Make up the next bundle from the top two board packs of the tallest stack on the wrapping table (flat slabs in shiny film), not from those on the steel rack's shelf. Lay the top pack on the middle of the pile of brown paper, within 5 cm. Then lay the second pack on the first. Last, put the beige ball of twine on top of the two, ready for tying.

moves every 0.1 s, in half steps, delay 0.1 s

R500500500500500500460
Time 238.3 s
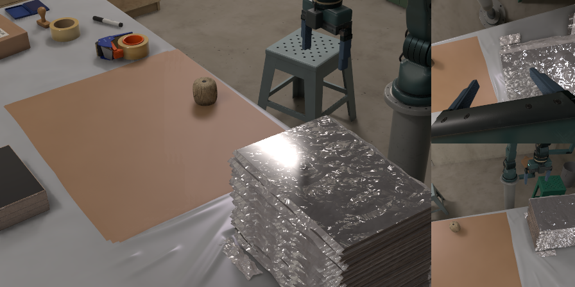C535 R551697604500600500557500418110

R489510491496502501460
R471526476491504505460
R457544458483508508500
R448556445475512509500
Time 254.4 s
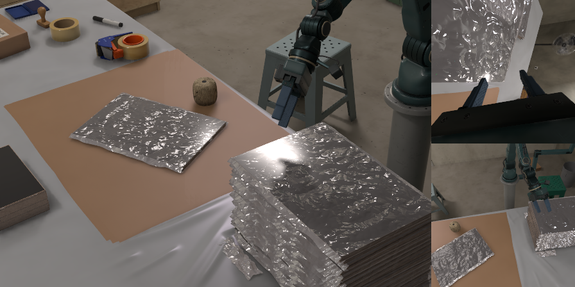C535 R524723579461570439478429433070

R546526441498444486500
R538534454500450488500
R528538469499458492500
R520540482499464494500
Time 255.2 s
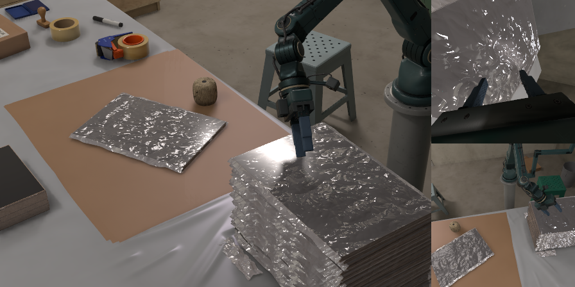C535 R537734564511571430512429430069

R500510498500500500500
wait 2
R488510517
R477510537
R465512558
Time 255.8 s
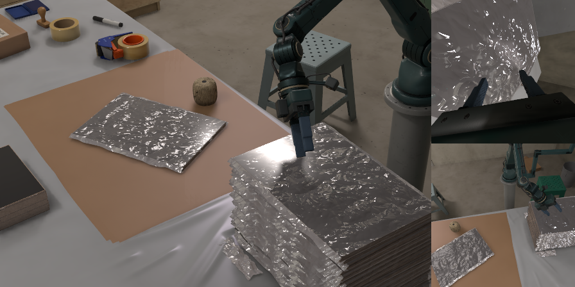C535 R537734565512571430513429431069

R464512560
R460512562
R460510562
R465502556
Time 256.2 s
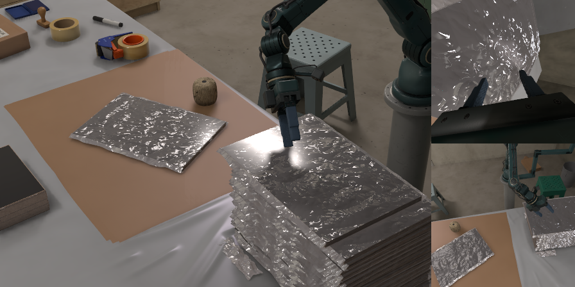C535 R530734576512570430513429431068

R469494553
R483484554498500504500
R497476560493496509500
R505480569490494515500
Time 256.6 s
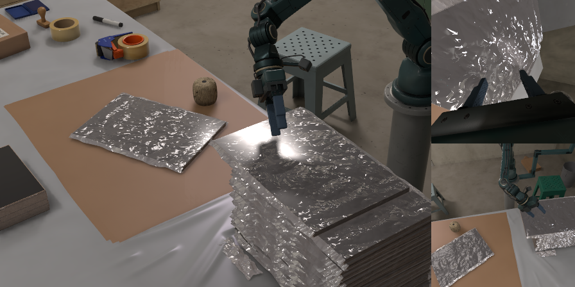C535 R525733585512570430512429431070

R510488578488494517500
R513492586486492518500
R515494587486492518500
R515496576488492517500
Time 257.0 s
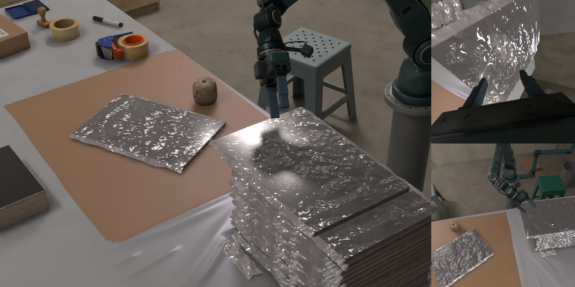C535 R526730602508565424524425438070

R512496562490494513500
R507498537493496507500
hold
R500500502
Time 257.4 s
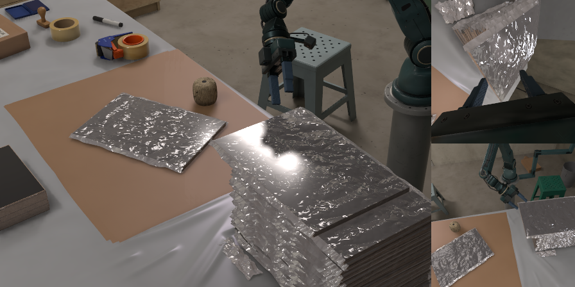C535 R529729615505560420534423445070

hold
hold
R497508510493500495500
R495516522485500490500
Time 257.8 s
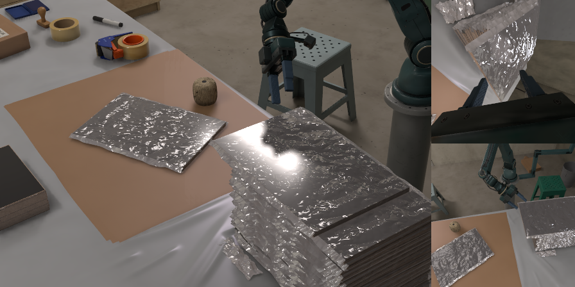C535 R529729615505559420534423446070

R492526531478500485500
R493530527474500483500
R497540508470500482500
R502544482472500484500
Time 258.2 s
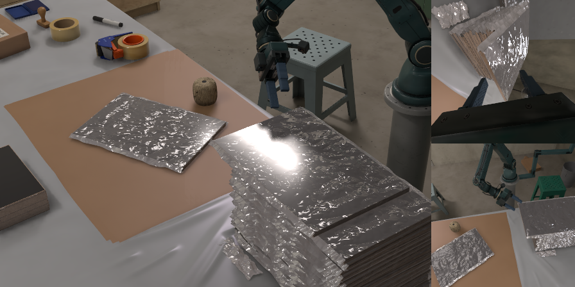C535 R527733620510547413527414457070

R508540453477500487500
R509528429483500490500
R512520419487500492500
R510514421491500493500
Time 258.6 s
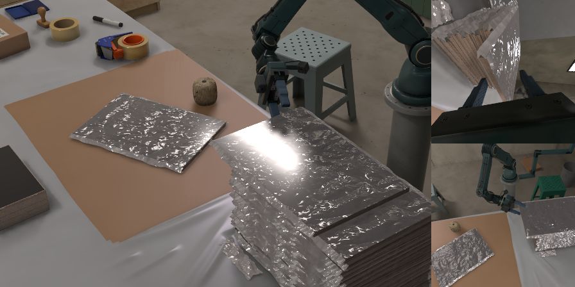C535 R529741610514530406517405473070

R508508433495500495500
R507498444496500498500
R506478467
R504456484500500500460
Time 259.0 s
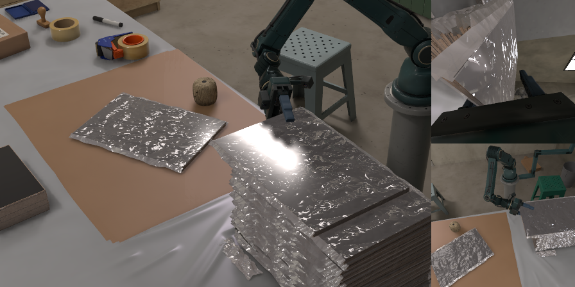C535 R531742597515526405514404476070

R505434495500500500460
R505424495500500500460
R505422495
R505432495
